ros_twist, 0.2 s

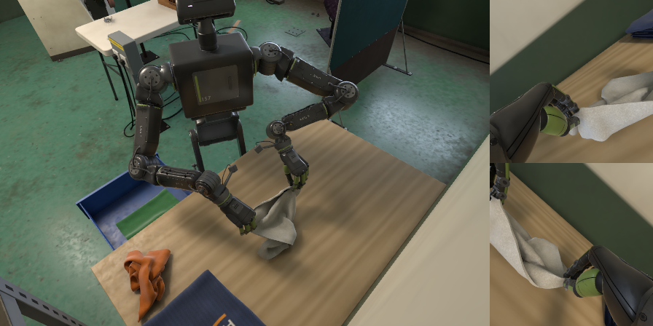R 532 -8 910, 8 14 -99, 76 63 15, 0, tips 15 39 125, 22 53 126, 5 51 125, -13 47 122, -28 49 109. L 435 195 930, 25 0 -97, -89 -38 -23, 0, tips 16 -38 124, 25 -53 126, 4 -54 127, -12 -47 122, -28 -49 109. Base. Camera 1046 -118 1849, -64 14 -76, 26 96 -5

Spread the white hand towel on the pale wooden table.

right_twist: {linear: {x: 0.011, y: -0.024, z: 0.106}, angular: {x: 0.15, y: -0.11, z: -0.23}}
right_gripper: {position: 0.000}
right_thumb: {thumb_x: 0.000, thumb_y: 0.000, thumb_z: 0.000}
right_index: {index_x: 0.000, index_y: 0.000, index_z: 0.000}
right_middle: {middle_x: 0.000, middle_y: 0.000, middle_z: 0.000}
right_ring: {ring_x: 0.000, ring_y: 0.000, ring_z: 0.000}
right_little: {little_x: 0.000, little_y: 0.000, little_z: 0.000}
left_twist: {linear: {x: 0.031, y: 0.008, z: 0.063}, angular: {x: 0.06, y: -0.14, z: -0.03}}
left_gripper: {position: 0.000}
left_thumb: {thumb_x: 0.000, thumb_y: 0.000, thumb_z: 0.000}
left_index: {index_x: 0.000, index_y: 0.000, index_z: 0.000}
left_middle: {middle_x: 0.000, middle_y: 0.000, middle_z: 0.000}
left_ring: {ring_x: 0.000, ring_y: 0.000, ring_z: 0.000}
left_little: {little_x: 0.000, little_y: 0.000, little_z: 0.000}
cmd_vel: {linear: {x: 0.000, y: 0.000}, angular: {z: 0.00}}
